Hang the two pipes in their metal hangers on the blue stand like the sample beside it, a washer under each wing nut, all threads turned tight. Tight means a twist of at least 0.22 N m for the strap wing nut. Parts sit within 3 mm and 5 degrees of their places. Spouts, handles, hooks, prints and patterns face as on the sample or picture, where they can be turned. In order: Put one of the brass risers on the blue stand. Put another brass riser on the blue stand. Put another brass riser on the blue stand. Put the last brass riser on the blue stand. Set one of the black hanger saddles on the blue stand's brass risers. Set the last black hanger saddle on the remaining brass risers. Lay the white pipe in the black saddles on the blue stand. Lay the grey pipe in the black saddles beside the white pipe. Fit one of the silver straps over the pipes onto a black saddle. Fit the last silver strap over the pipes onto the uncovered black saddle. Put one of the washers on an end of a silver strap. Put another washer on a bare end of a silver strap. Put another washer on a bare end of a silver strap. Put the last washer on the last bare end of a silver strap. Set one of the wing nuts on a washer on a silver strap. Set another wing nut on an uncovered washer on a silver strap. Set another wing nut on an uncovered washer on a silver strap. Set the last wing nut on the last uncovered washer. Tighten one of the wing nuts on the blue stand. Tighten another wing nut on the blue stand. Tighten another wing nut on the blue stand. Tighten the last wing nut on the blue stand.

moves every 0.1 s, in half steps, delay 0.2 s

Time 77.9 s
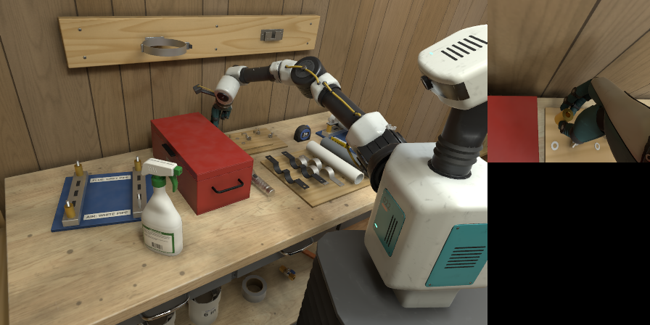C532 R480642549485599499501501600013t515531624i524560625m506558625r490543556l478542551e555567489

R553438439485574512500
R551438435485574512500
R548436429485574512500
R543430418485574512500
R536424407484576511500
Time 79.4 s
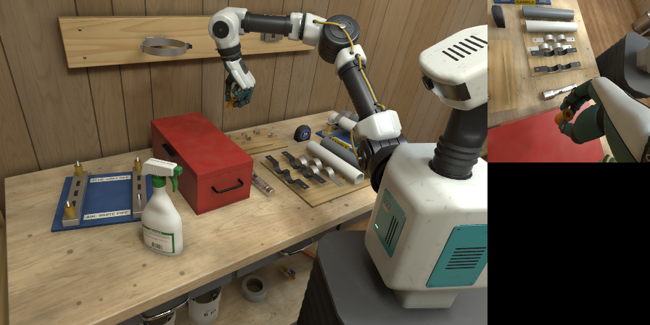C532 R497590487468593518591536478012t515532624i525560625m506558625r489543556l478542551e565538476

hold
R501494491
R502496497497500501500
R502496497
hold
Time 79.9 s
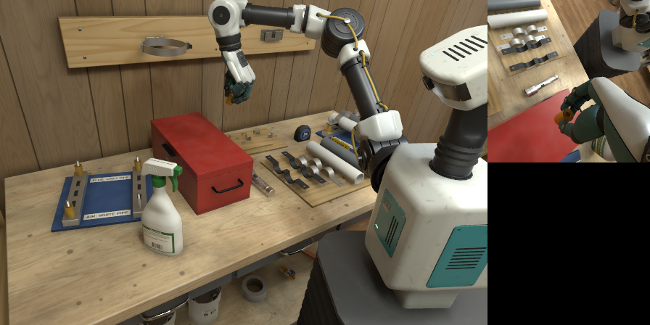C532 R496584478469593521583537459012t515532624i524560625m506558625r489543556l478542551e565534473

hold
hold
R501498498
R500498500
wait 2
R502496497
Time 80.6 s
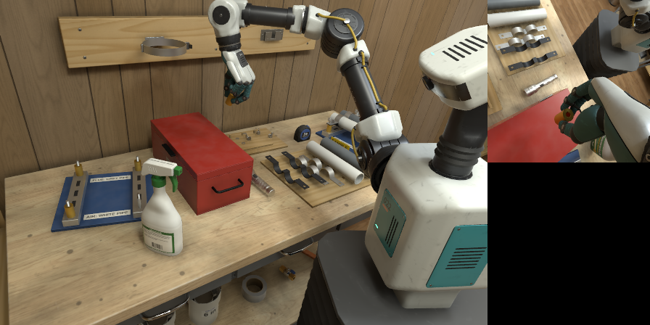C532 R496584478469593520583537459012t515532624i524560625m506558625r489543556l478542551e565534473

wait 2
B504502500
B512507500
B521512500
B529516500
B536519500
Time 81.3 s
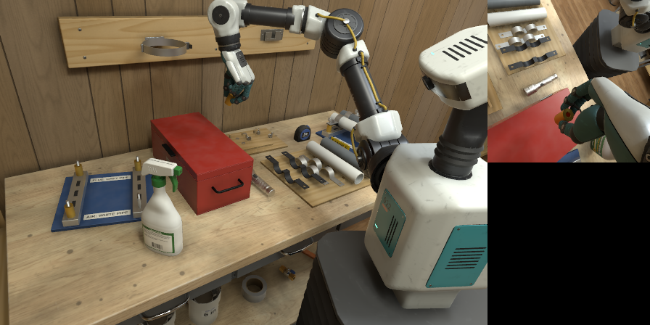C532 R495584478469593520583537459012t515532624i524560625m506558625r489543556l478542551e563534472

B542523500
B546525500
B547526500
B548526500
B546525499
